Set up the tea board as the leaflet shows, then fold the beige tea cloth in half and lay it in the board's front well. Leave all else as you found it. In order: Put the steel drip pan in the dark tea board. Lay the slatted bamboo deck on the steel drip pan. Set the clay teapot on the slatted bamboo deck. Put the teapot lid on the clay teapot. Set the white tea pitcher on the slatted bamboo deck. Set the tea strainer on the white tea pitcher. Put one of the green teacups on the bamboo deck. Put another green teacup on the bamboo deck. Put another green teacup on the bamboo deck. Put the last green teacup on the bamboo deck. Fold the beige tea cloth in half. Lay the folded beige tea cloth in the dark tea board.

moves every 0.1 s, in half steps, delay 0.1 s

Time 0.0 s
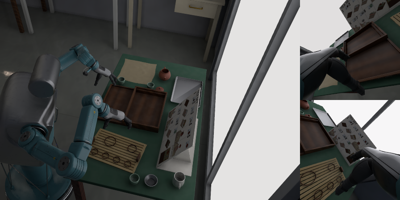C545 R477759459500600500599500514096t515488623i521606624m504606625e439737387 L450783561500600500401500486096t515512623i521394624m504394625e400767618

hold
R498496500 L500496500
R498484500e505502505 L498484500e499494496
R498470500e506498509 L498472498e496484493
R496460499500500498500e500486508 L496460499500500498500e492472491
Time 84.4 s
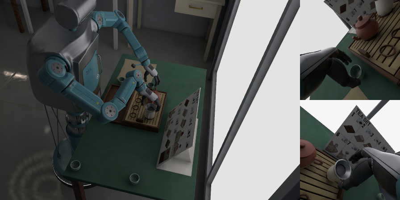C545 R515782512501600498596499473078t515500624i521593626m504593626e462742456 L523804595500600500411500545062t515492624i521415625m504415625e459724656

R434512420502456502500e441494371
R436520426502460502500
R443522434500466502500
R464526454500474502500
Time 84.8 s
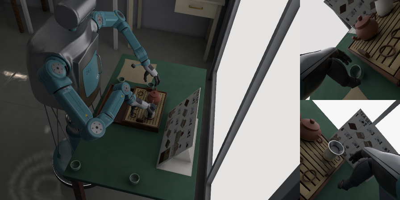C545 R503786497501600499600499500078t515500624i521593626m504593626e448740432 L523804595500600500411500545062t515492624i521415625m504415625e459724656

R481530477500484502500
R494520493500492502500
hold
hold
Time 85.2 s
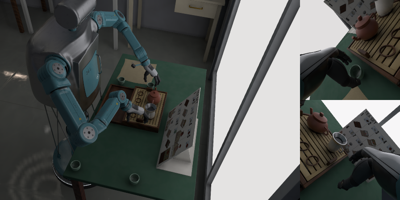C545 R501790496500600500600500506078t515500624i521593626m504593626e444739428 L523804595500600500411500545062t515492624i521415625m504415625e459724656

hold
R500500500 L500516500
L500532500
L498536500
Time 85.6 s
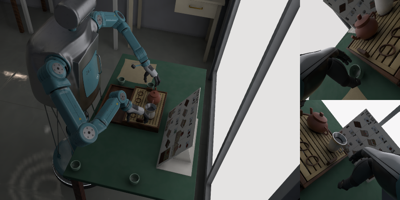C545 R501790496500600500600500506078t515500624i521593626m504593626e444739428 L523808595500600500411500545062t515492624i521415625m504415625e459726655

L500528500502500500500
L500516500
hold
hold
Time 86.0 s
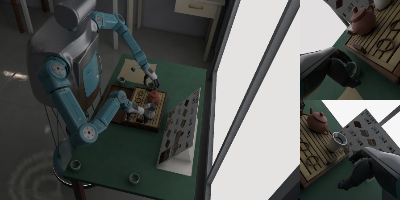C545 R501790496500600500600500506078t515500624i521593626m504593626e444739428 L523811595500600501411500545062t515492624i521415625m504415625e459728654

hold
Lt500494500i500505500m500505500
hold
Lm500505500
Lt500496500i500505500m500505500
Lt500496500i500505500m500505500
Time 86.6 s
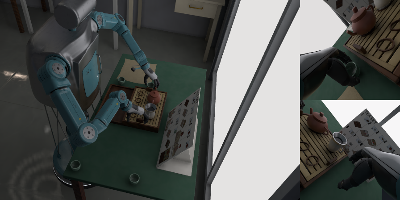C545 R501790496500600500600500506078t515500624i521593626m504593626e444739428 L523811595500600501411500545051t515486624i521420626m504420625e459728654

Lt500496500i500505500m500505500
Lt500501500i500501500m500505500
Lt500499500i500501500m499500500
Lt500494499i500504499m500500499
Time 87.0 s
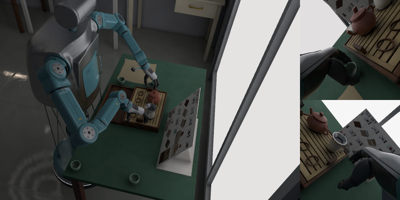C545 R501790496500600500600500506078t515500624i521593626m504593626e444739428 L523811595500600501411500545046t515485624i521423626m504424625e459728654

Lt501488498i500507498m500502499
Lt501486498i500508499m501504499
Li500508499
L500490500i500509499m500505499
L500472500
